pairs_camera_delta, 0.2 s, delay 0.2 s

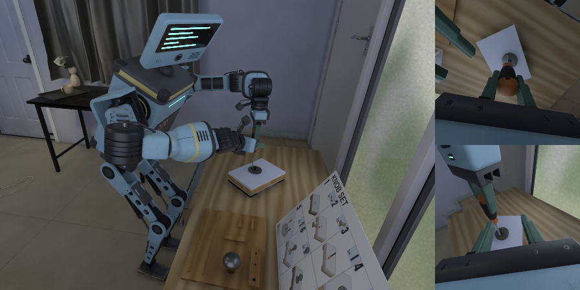R 145 -6 983, 61 3 79, 76 25 -60, 52. L 162 -40 1068, -3 89 46, -3 -46 89, 32. Base. Camera 692, 3 -88 -47

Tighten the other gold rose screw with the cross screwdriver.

R: position x=+0 y=+0 z=+0 | L: position x=-1 y=-1 z=+0 rotation rx=+1.6 ry=-47.1 rz=-24.8 grip=-32 | base forward=+0 left=+0 turn_left=+0.0
